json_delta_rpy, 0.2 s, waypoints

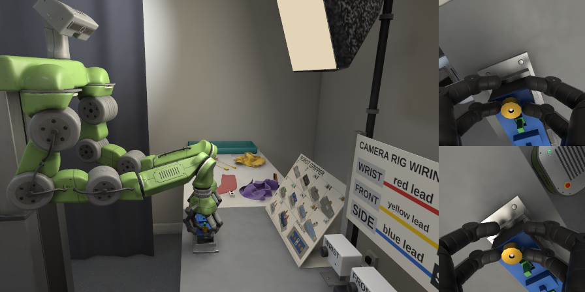R 472 -81 55, 0 0 -100, -81 59 0, 25, tips 19 -21 130, 18 20 131, -18 20 131, -18 -21 131. L 493 95 56, -1 0 -100, 91 -42 0, 24, tips 18 21 131, 18 -20 131, -18 -21 131, -18 20 131. Base. Camera 406 -982 604, 13 96 -25, 99 -13 2

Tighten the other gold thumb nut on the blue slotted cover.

{"right": {"position": {"x": 8.1, "y": -3.3, "z": 0.2}, "rotation": {"roll": 0.0, "pitch": 0.0, "yaw": 26.8}, "grip": 0.23, "thumb": {"thumb_x": 0.0, "thumb_y": -1.9, "thumb_z": -0.2}, "index": {"index_x": 0.0, "index_y": 2.6, "index_z": -0.3}, "middle": {"middle_x": 0.0, "middle_y": 3.2, "middle_z": -0.5}, "ring": {"ring_x": 0.0, "ring_y": -2.5, "ring_z": -0.4}}, "left": {"position": {"x": -8.6, "y": 2.1, "z": -0.4}, "rotation": {"roll": 0.2, "pitch": -0.1, "yaw": 26.6}, "grip": 0.22, "thumb": {"thumb_x": 0.0, "thumb_y": 1.8, "thumb_z": 0.4}, "index": {"index_x": 0.0, "index_y": -2.8, "index_z": 0.0}, "middle": {"middle_x": 0.0, "middle_y": -3.1, "middle_z": -0.4}, "ring": {"ring_x": 0.0, "ring_y": 2.7, "ring_z": -0.1}}, "base": {"forward": 0.1, "left": -0.7, "turn_left": 0.0}}
